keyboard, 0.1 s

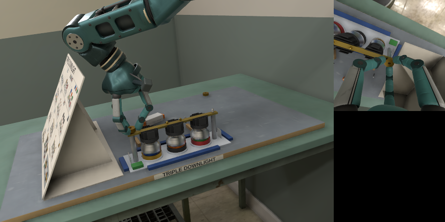R -123 281 654, -2 100 0, -98 -2 -20, 20, tips 0 -19 152, 16 9 152, -15 9 152. Base. Camera 1219, -4 36 93, 99 11 0

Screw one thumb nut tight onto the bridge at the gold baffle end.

> e11 x14
